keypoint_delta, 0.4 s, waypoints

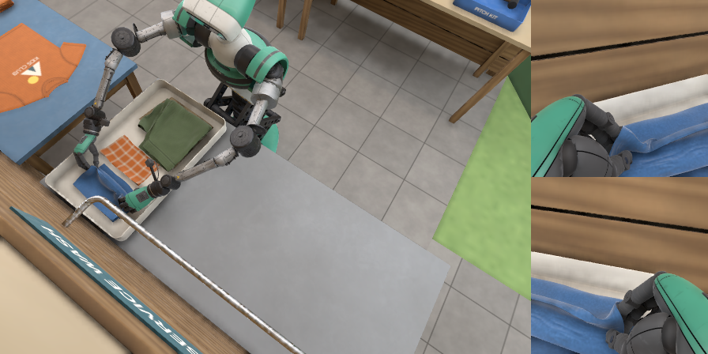R -654 1188 555, 24 76 -61, -60 -38 -71, 0, tips 16 41 123, 22 56 125, 4 55 124, -12 55 122, -27 56 109. L -495 1183 415, -65 75 14, 59 38 71, 0, tips 16 -43 123, 21 -58 126, 3 -55 125, -13 -56 121, -28 -57 110. Base. Camera 1234, 5 91 41, 100 -6 0

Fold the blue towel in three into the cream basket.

R506501504508507511488494488t498490501i499506500m500508501r500509500l500510500 L505502505508505511488491487t498513502i500496499m501492501r500492500l501491500 B500500500
